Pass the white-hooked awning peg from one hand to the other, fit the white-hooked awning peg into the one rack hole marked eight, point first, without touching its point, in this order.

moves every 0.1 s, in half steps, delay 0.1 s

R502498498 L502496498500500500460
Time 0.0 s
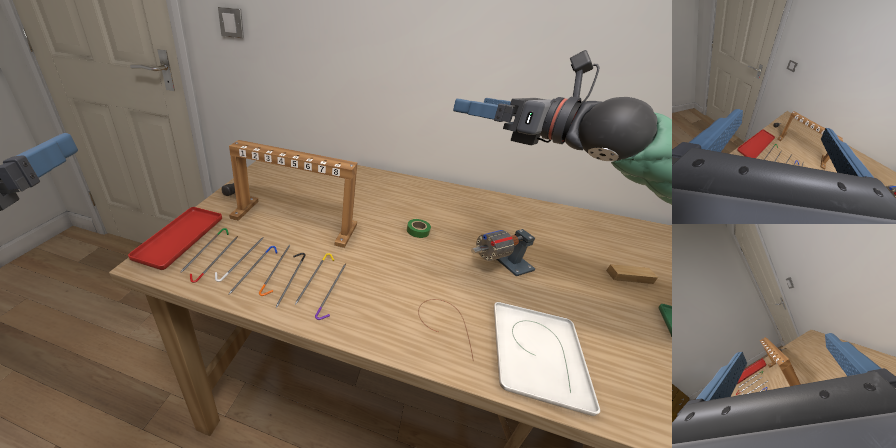C534 R562540415429507570570515570110e712585344 L416537342494507600599485507110e417636215

L503502503498502502460
R502496498 L508512510496502501460
L515528524489506504460
L522546538482510506473
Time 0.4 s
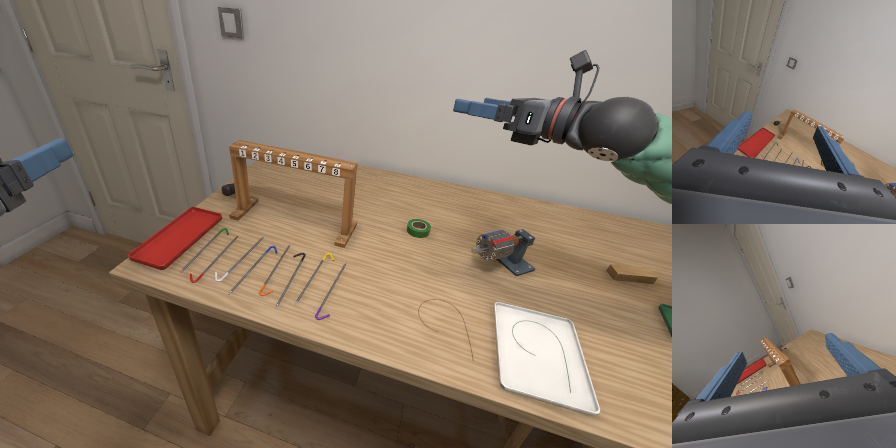C534 R562540415429507570570515570110e712585344 L417539343495509599599486506076e416636215

L527562553476512507500
L533576563472514508500
L536580567469516510500
L538582568469516510500
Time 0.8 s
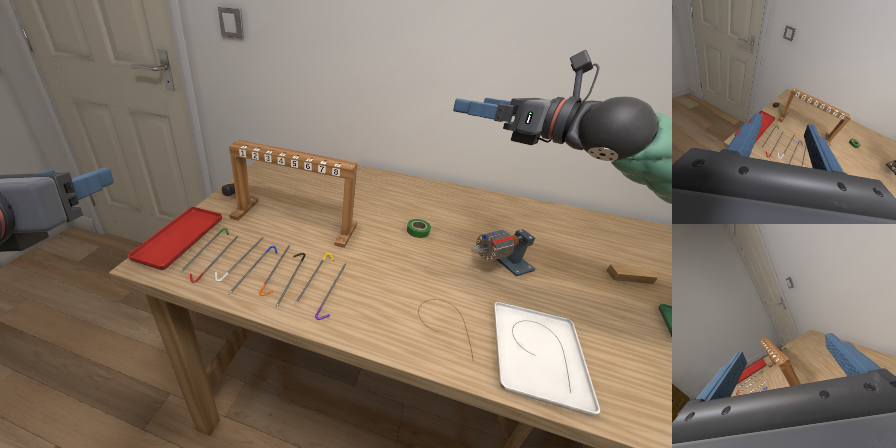C534 R562540415429507570570515570110e712585344 L422553355503527596600492499060e411631216

L536582567469516510500
L536582567469518510500
L536582567467518509500
L537582565467516509500
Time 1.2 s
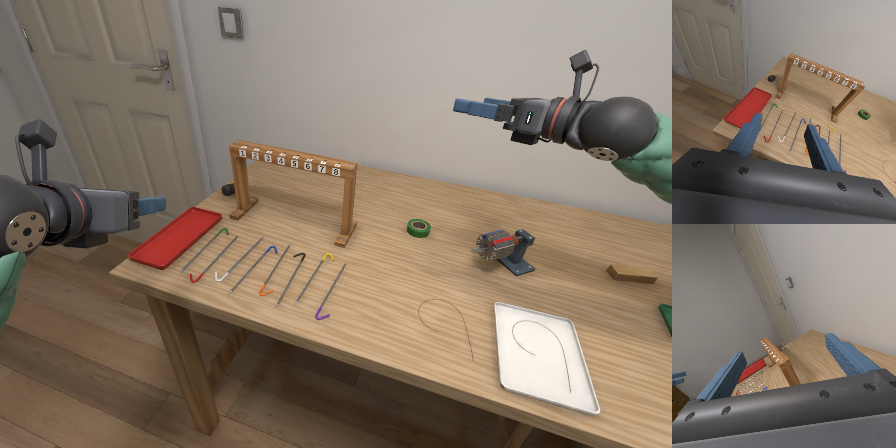C534 R562540415429507570570515570110e712585344 L430571370512547587599497488060e404623223

L535578565469516510500
L535578565472516508500e508494584
L535578563474514509500e518502588
L535580565474514509500
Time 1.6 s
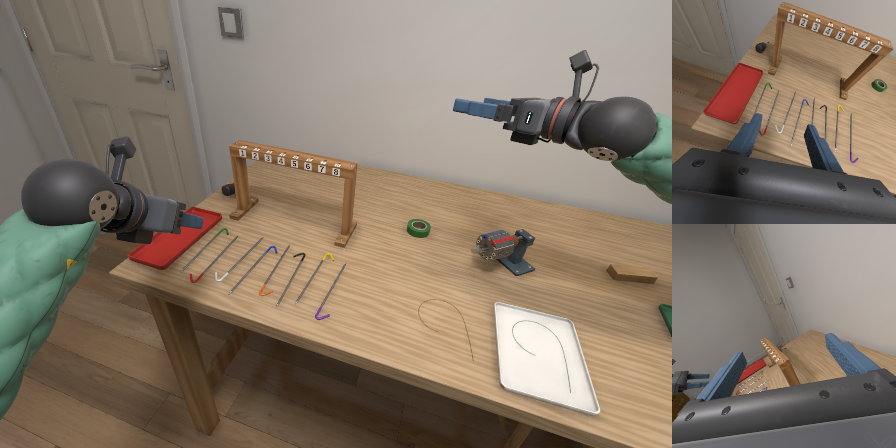C534 R562540415429507570570515570110e712585344 L437589384517566573597500477060e402618237

L533578565474514509500
R501496496 L531578564474514509500
L530574560476512507500
L525564553480510506500
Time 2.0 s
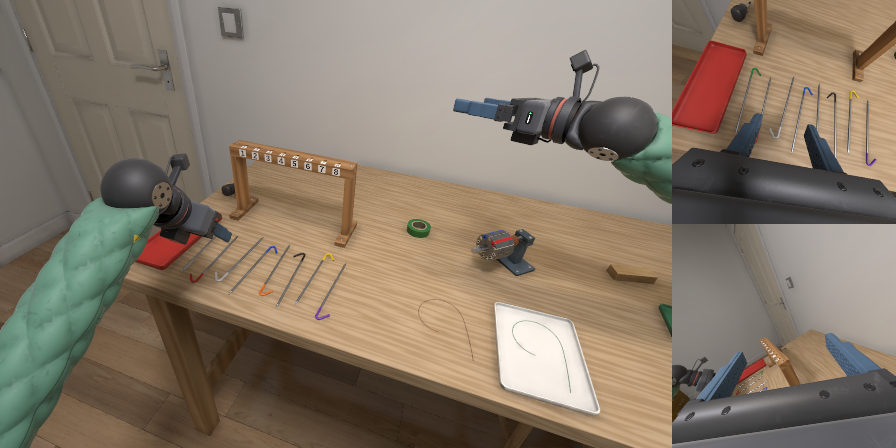C534 R562540415429507570570515570110e712585344 L443606398519580557595501468060e406618254

L522548538485508505500e530506560
L515530524491506504500
L508514512495504503500
hold
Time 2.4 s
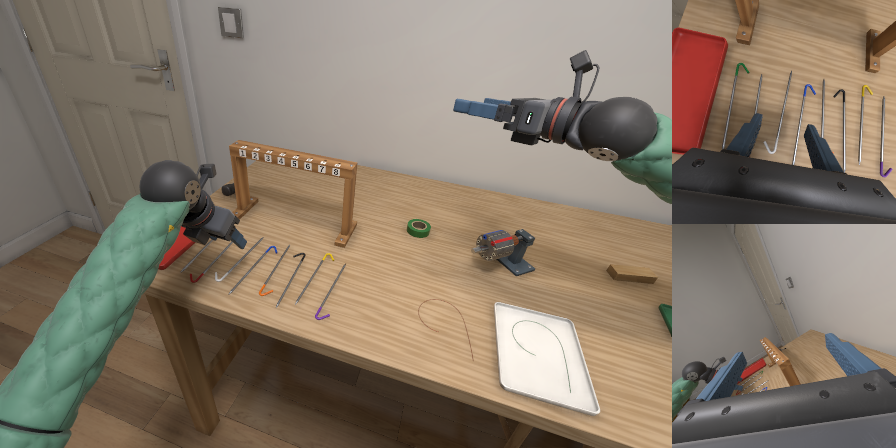C534 R562540415429507570570515570110e712585344 L447616405520585548593500462060e411618265

hold
L500496498
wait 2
L500494498
hold
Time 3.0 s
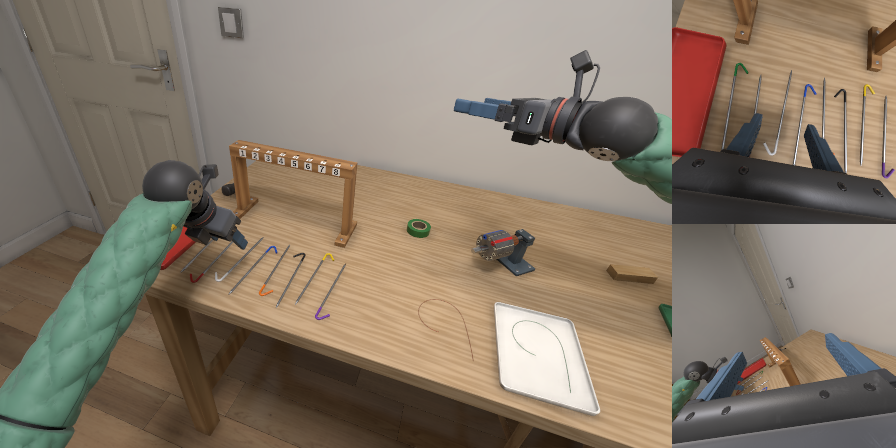C534 R562540415429507570570515570110e712585344 L447616406519586548592500462060e411618266

hold
hold
L502502502500500500466
L503510507
L507520514
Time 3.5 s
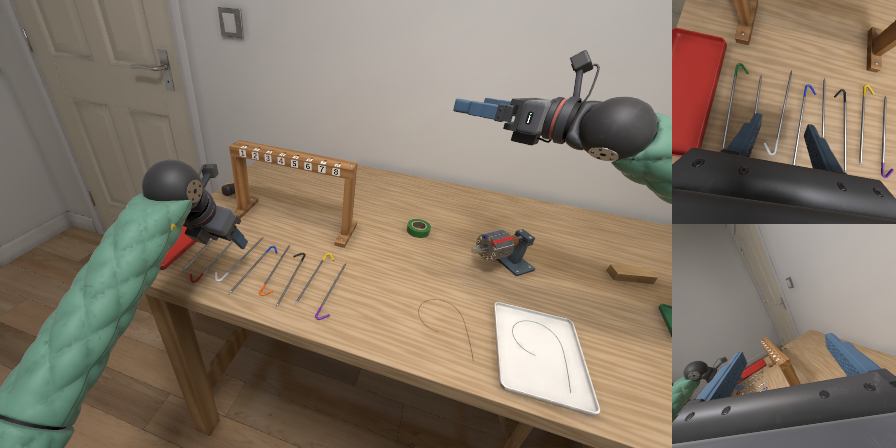C534 R562540415429507570570515570110e712585344 L447616406519586548593500462060e411618266

L508530518
L511538525
L512544527
L511542525
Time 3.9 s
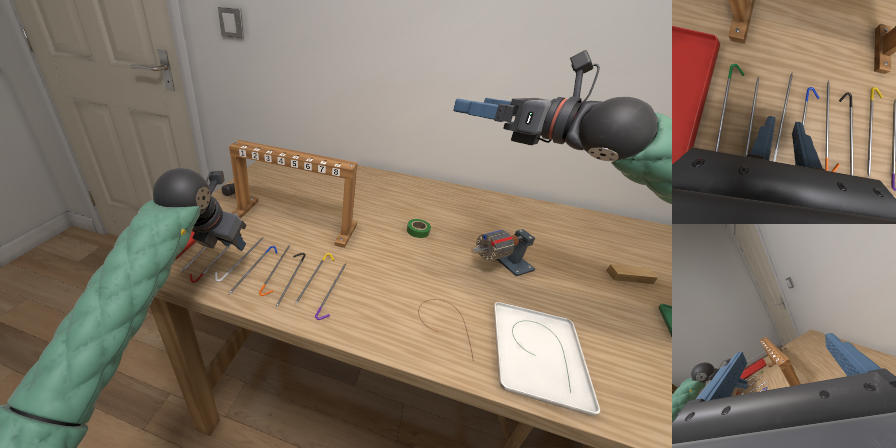C534 R562540415429507570570515570110e712585344 L449622410520586548592500462026e414620268

L508536518
L506528511
L505520507e520514513
L502512502
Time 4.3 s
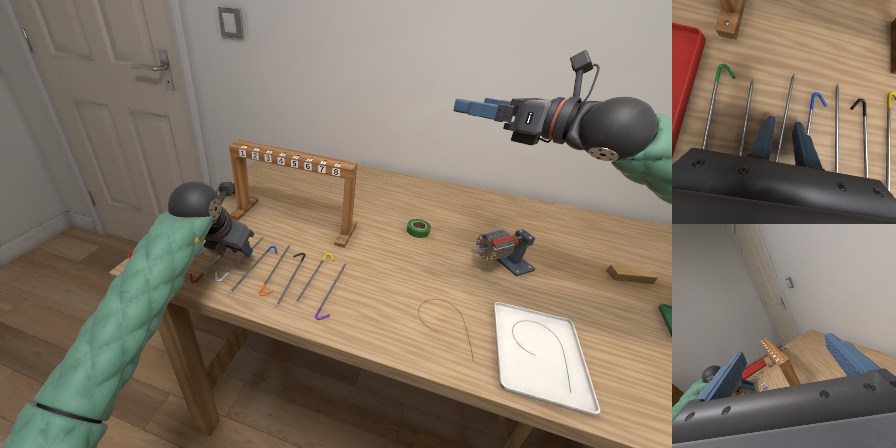C534 R562540415429507570570515570110e712585344 L451630414520586548592500462026e417622270

L502506500
L500502498
hold
L498498498500500500475
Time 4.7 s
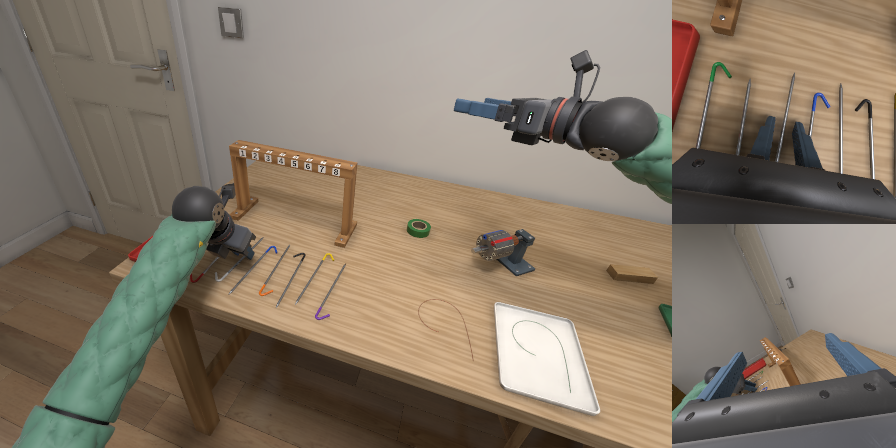C534 R562540415429507570570515570110e712585344 L451633415519586548592500462026e418623270

hold
hold
hold
L500496498
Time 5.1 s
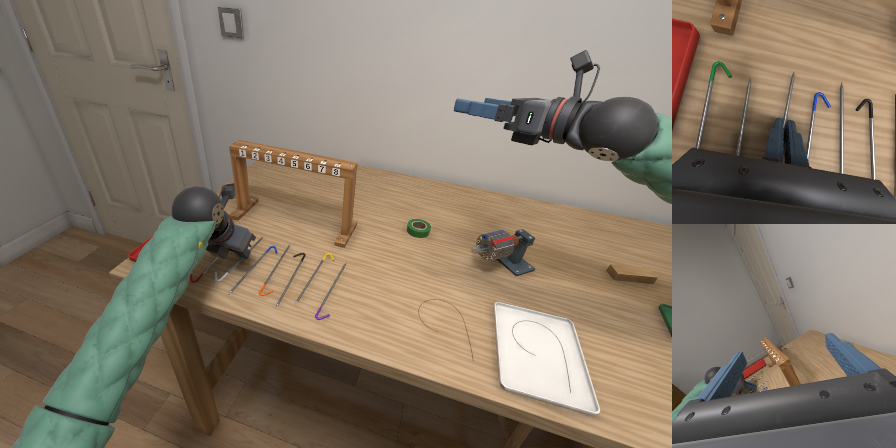C534 R562540415429507570570515570110e712585344 L451633415519586548592500462005e418623270

hold
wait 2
R497498495500500500460 L501488496
R491498494498502500460 L499476494498498500500
R484496488494502499460 L498462491498496498500
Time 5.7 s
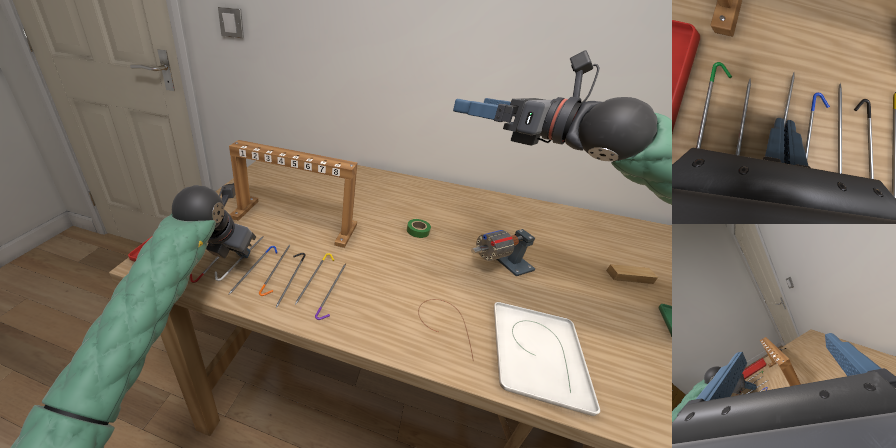C534 R561540415429507570570515570110e712585344 L451632415519586548593500462003e418623270

R477494485490502498460 L499450487497494495500
R471496481488504497460 L503444486495490493500
R467498481486504497468 L507446485492484492500
R466498478486504497500 L513456487488476489500
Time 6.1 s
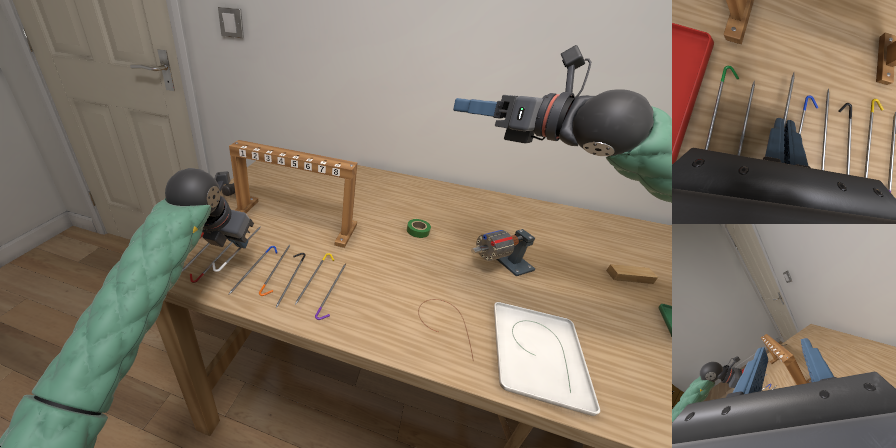C534 R556540412430513571572519567037e707585348 L452622413520586546595496468003e417621272

R467496481486504497500 L517464487485472484500
R468496479486504497500 L521468488485472484500e526506532
R466496478486504497500 L519468488485470484500e528508533
R466496478486504497500 L519468488485470484500
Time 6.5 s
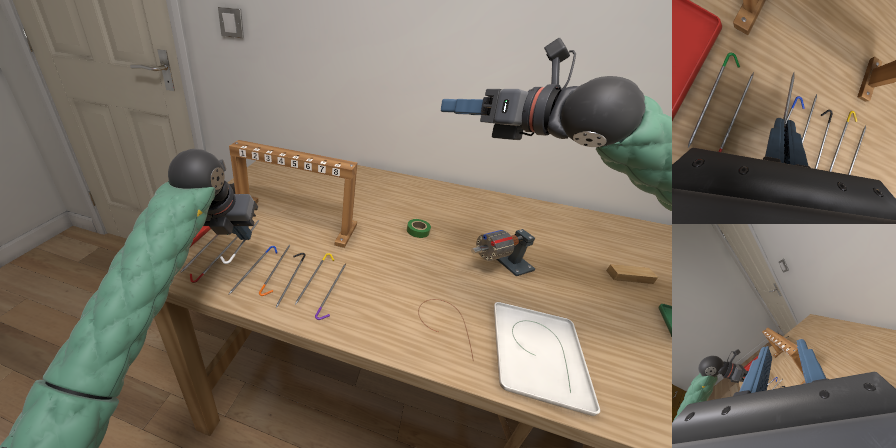C534 R549540408433522571574524563036e698585355 L455615411520589541598483488003e419620276

R466496478486506497500 L519468488485470484500
R466496478486506497500 L521468488483470484500
R466496478486504497500e443506528 L521468488483470484500
R466496478486504497500e443504526 L521468488485470484500e511490525
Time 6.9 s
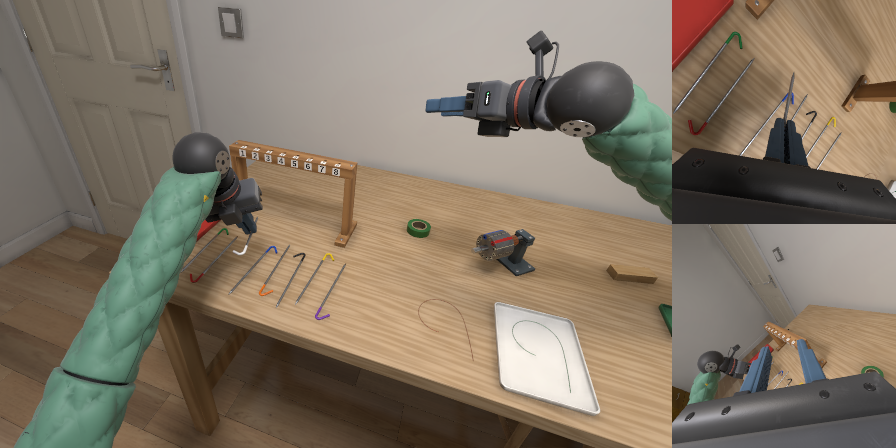C534 R542539405436530571577528558036e688584361 L459609408522591535595472512003e423621281

R468496479486504497500 L521468488485470484500e492476519
R466496476486504497500 L521466486485470484500e482468517
R466498476486504497500 L521466486485470482500e482466517
R468496479486504497500 L521466488485470482500e482466515
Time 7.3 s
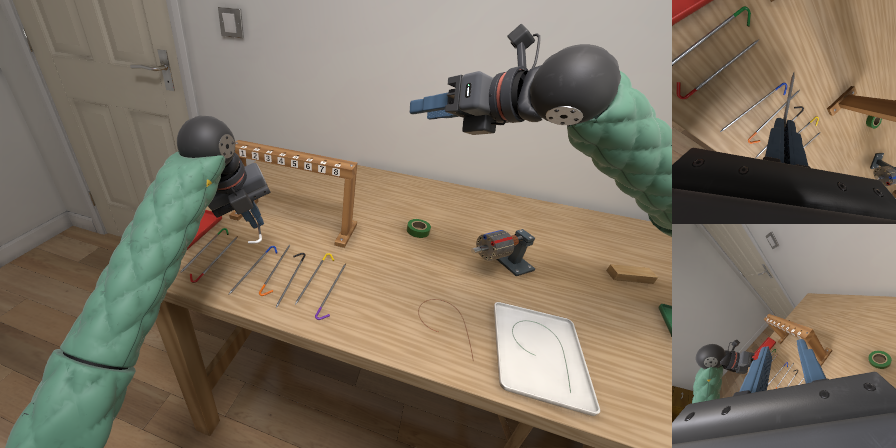C534 R535540400438538569579532552036e677583367 L463603406525592531586465536003e422617284

R468496479486504499500 L521468488485470484500e482466515
R468496479486504497500 L521468488485470484500e482466515
R468496479486506497500 L521468488485470484500e483466513
R466496476486506497500 L523464489485470482500e483464513
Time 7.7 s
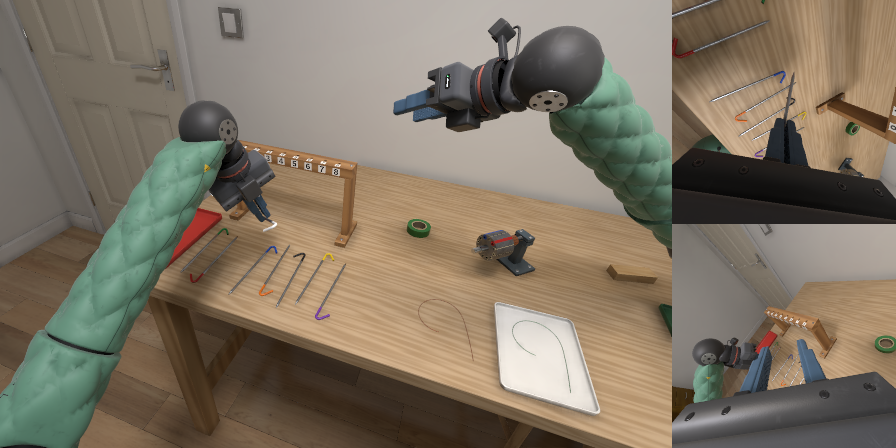C534 R529539397441545567581536547036e667582371 L467598404528592527574461555003e417610286

R468496477486504497500 L523466489485470482500e483464511
R470494479486504497500 L521466488485470482500e483464511
R470494479486504499500 L523466489485472484500e485468511
R468496477486504499500 L523466489485470484500e497480516
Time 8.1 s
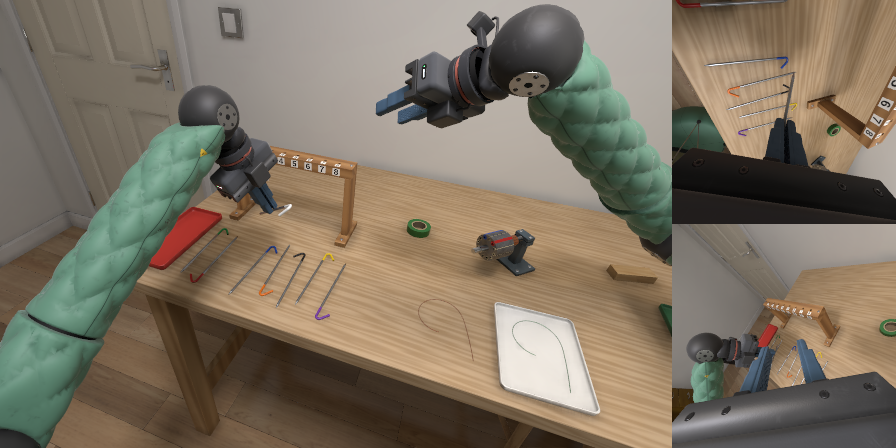C534 R521539392445553564583539540036e655579375 L472591402535591524552460575003e412603286

R470496479486504497500 L523468491483470484500e510496519
R470496479486504497500 L524466491483470482500e515502518
R470498479486504497500 L524466491485472484500e503488513
R471498481488504497500 L525464489485470484500e490476508
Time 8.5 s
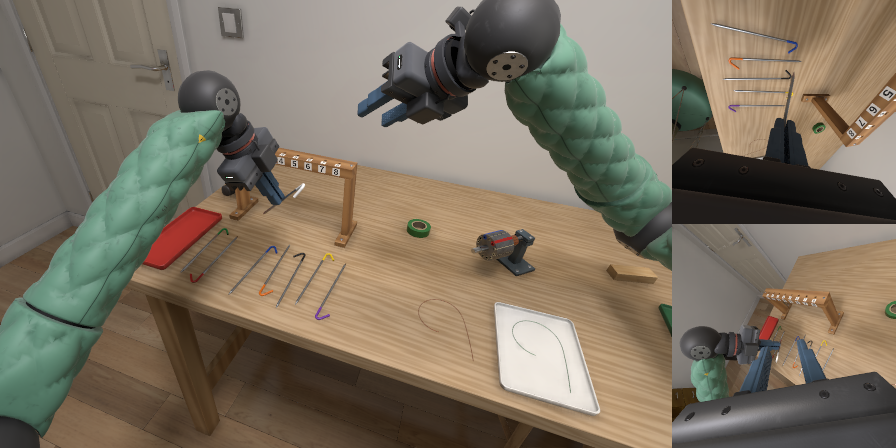C534 R514539388447561560585541534036e644577378 L476585400540589521530465589003e412600289

R472500486490504498500 L523464489485470484500e494482509
R477504495492502498500 L523466489485470482500
R477506501494502499500 L524466491485470482500
R481510504496502499500 L524468491485470484500
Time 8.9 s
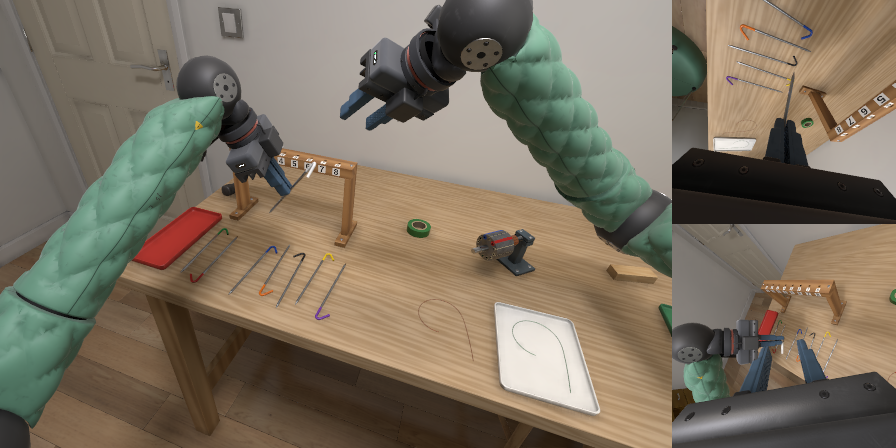C534 R508540387450565556586542529036e635576379 L480578398546586521506473596003e410597289

R481510504496502501500 L523468491485472484500
R483508504496502501500 L521468490487474487500
R485504503496500499500 L518472492488478487500
R492502500498500500500 L515478495492482490500
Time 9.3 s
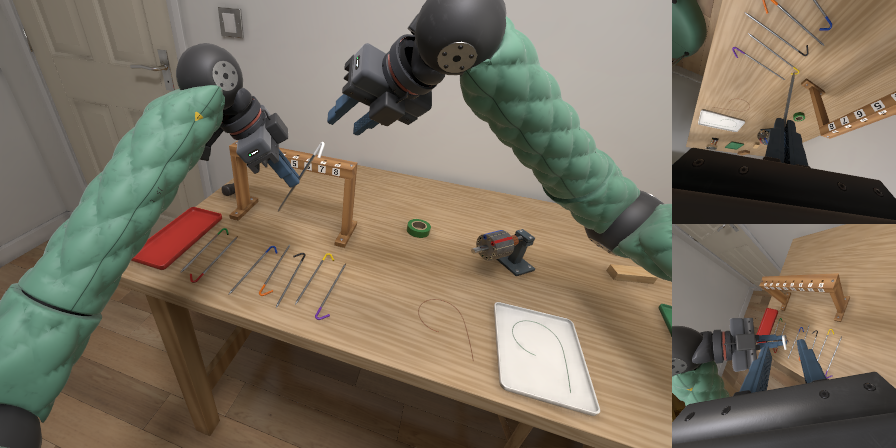C534 R503542388451567555587542526036e631577379 L484573397550584522485483597003e412597291

R496500499 L511486496495488495500
R500500500
hold
L502496498
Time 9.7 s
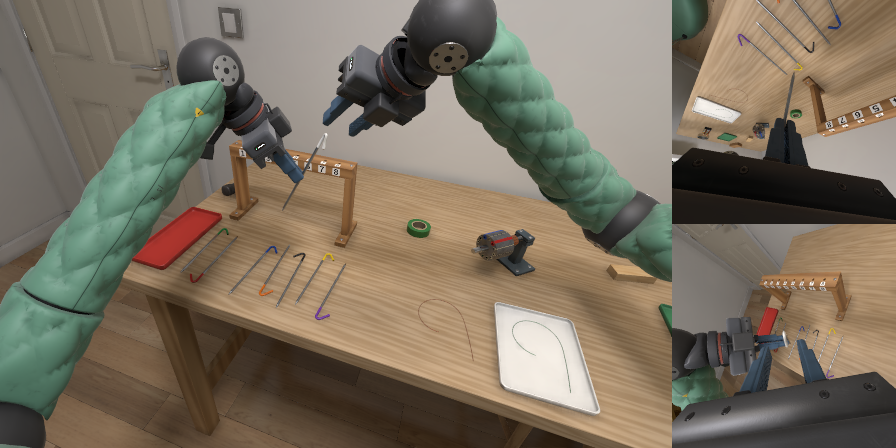C534 R502543388451568555587542526036e630577379 L486571396552583523477487597003e412598292

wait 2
R503496497
hold
R505492495 L504496499
hold
L505496497
hold
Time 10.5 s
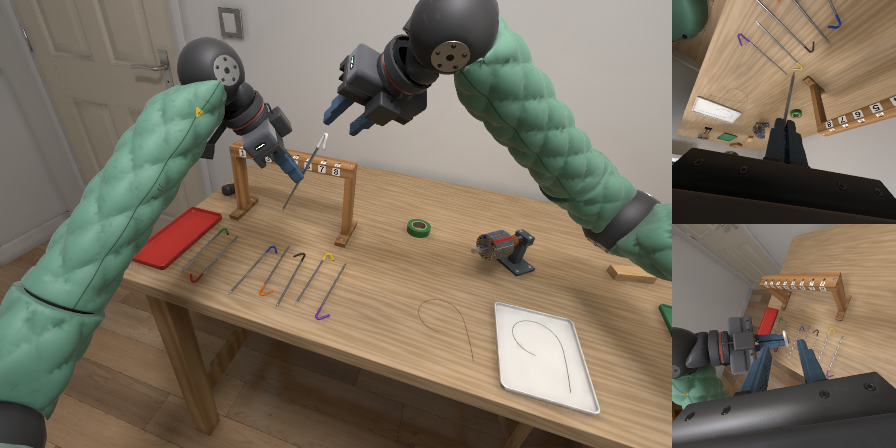C534 R502543388451568555587542526036e630577379 L486571397552583523477487597003e413597292

hold
R500500500500500500494
R497506503
R492514510
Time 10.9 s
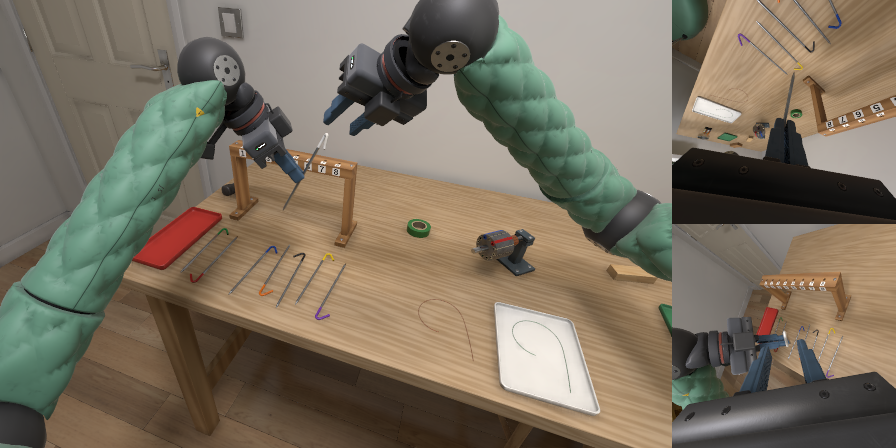C534 R502543388451568555587542526036e630577379 L486571396552583523477487597003e412598292

R488518516
R486522519
R485524521500498502500
R486520519
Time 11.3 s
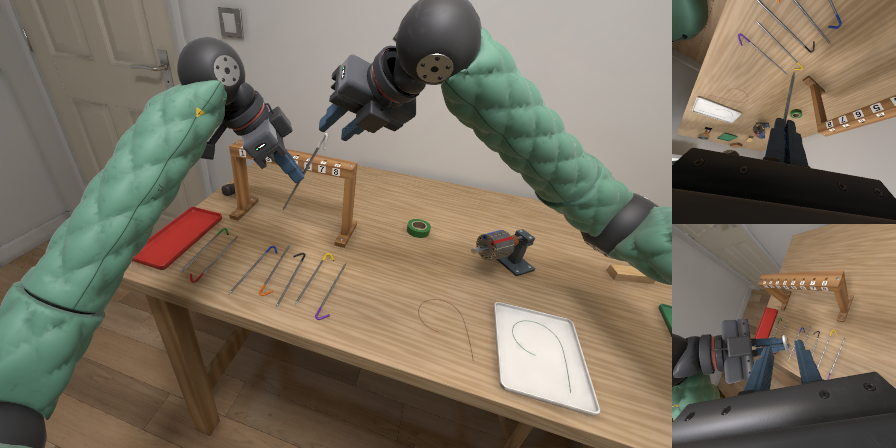C534 R500547391451568555587542526030e629579379 L486571396552583523477487597003e412598292

R489516514
R492510507
R497506503 L502496498
hold
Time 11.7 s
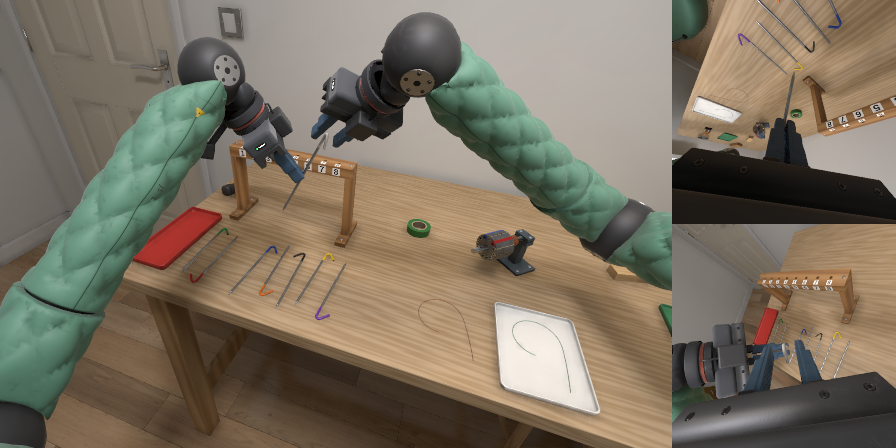C534 R497551395450568554586543527030e629581378 L486571396552583523477487597003e412598292

hold
R502496498500500500470
hold
hold
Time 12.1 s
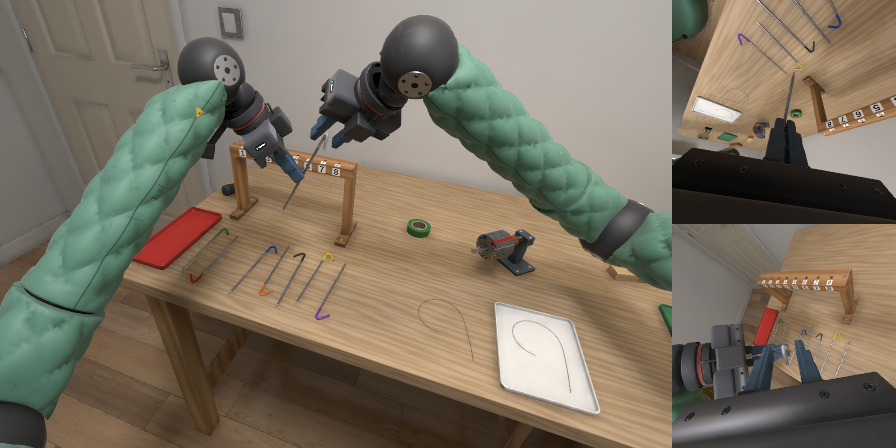C534 R496552395450568554586543526024e629581378 L486571396552583523477487597003e412597292

hold
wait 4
L502496498500500500537
hold
hold
